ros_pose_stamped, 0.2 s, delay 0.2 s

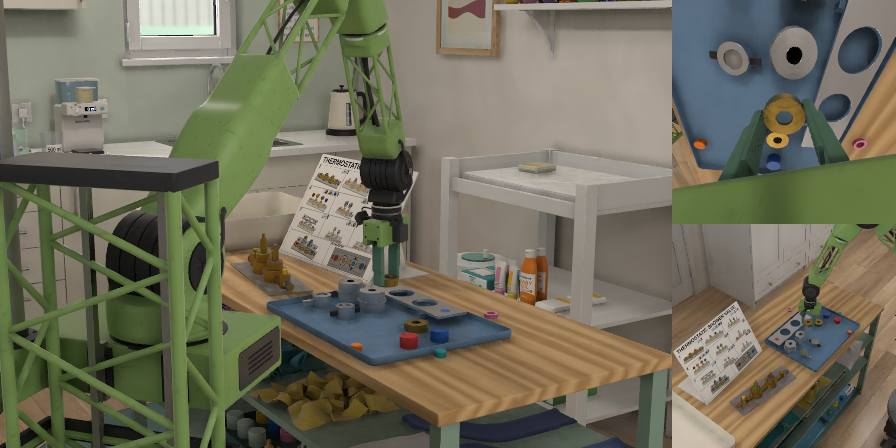R 781 -118 83, 1 0 -100, 96 -28 1, 47. Base. Camera -1179 -705 628, 92 33 -20, 34 -94 0
pose: {position: {x: 0.7810, y: -0.1184, z: 0.0833}, orientation: {x: 0.799, y: 0.601, z: 0.002, w: 0.003}}
gripper: {position: 0.0469}
base: {forward: 0.0000, left: 0.0000, turn_left: 0.000}

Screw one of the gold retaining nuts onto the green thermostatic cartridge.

pose: {position: {x: 0.8393, y: -0.0309, z: 0.1192}, orientation: {x: 0.678, y: 0.735, z: 0.001, w: 0.001}}
gripper: {position: 0.0370}
base: {forward: -0.0001, left: -0.0001, turn_left: 0.000}
